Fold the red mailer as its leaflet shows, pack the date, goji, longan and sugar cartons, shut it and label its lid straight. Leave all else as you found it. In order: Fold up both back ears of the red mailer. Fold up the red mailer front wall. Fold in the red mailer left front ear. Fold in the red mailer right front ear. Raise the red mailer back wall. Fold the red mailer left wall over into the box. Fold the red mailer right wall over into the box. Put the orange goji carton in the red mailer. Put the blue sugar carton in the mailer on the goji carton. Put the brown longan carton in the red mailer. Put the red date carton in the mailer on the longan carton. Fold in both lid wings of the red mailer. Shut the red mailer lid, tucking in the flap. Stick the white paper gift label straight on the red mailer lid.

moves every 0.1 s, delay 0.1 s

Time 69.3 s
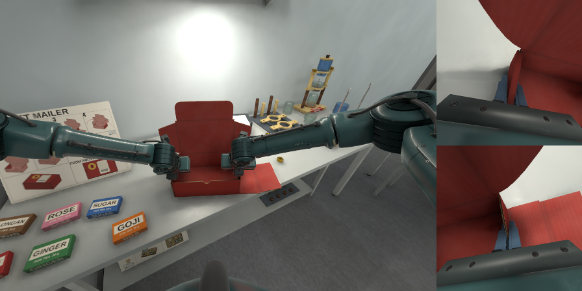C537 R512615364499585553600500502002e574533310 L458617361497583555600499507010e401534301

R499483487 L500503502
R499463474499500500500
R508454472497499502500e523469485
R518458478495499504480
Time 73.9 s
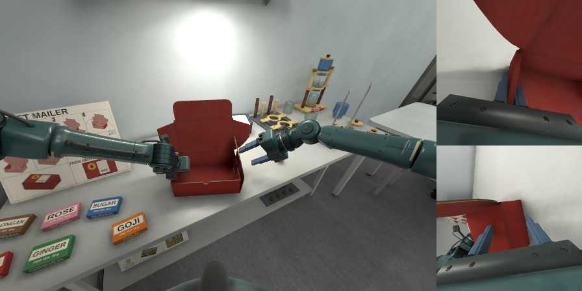C537 R520597362425562522565576504068e607548292 L458616361497583556600499506009e401534300

R479510499506506491500e485473513 Le501504501
R487511499507505486497
R493510499506504483500
R496510499505503482500e474465512
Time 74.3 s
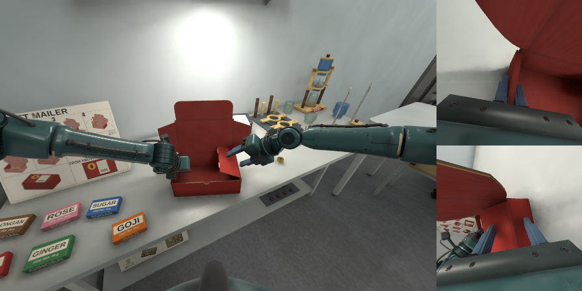C537 R511600361436568534574567504060e600537297 L458616361496583555600500507009e401533300

R498509500505502482500e475478511
R499509501505502481496e478488510
R499509501506503482500e478493510
R499510501506503483500e479498510
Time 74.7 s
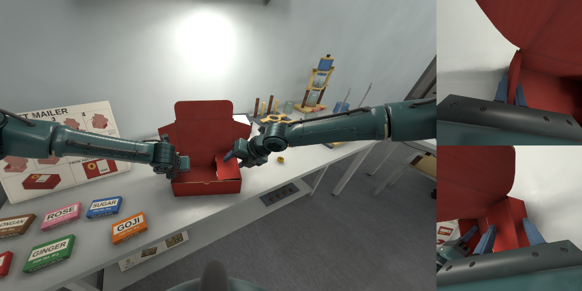C537 R509603361457580542589545506056e590526302 L458616361496583555600500507009e402533301

R500512501507502483500
R500513501508502483496
R501515500507502484500
R500516500506501486500
